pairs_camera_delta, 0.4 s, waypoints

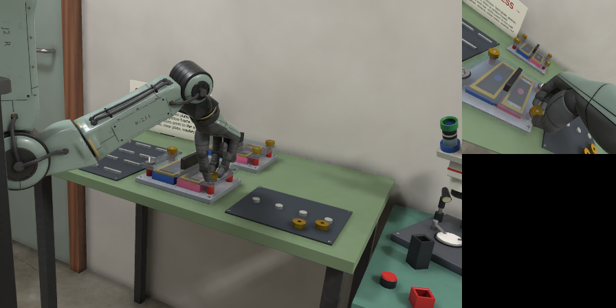R -46 42 1044, -8 94 32, 54 -23 81, 19, tips 16 37 148, 31 74 150, 8 74 149, -13 51 68. Camera 431, 8 -95 -31

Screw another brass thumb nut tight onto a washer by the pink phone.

position x=+2 y=-1 z=+0 rotation rx=-0.5 ry=+2.1 rz=+0.3 grip=-14 thumb thumb_x=+9 thumb_y=+29 thumb_z=-10 index index_x=-3 index_y=-14 index_z=-5 middle middle_x=+0 middle_y=-12 middle_z=-5 ring ring_x=+0 ring_y=+0 ring_z=-1
